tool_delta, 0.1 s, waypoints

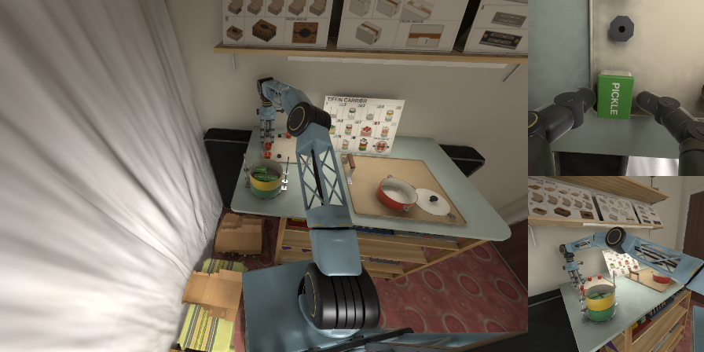R 31 654 978, 7 100 -1, -8 0 -100, 44, tips 0 -35 176, 30 125 157, 0 32 178, -30 125 157. Base. Camera 697, 0 74 67, 100 0 0

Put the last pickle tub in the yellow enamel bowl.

R500500499500500500480t500512500i500500500m500489500r500500500 B500500500
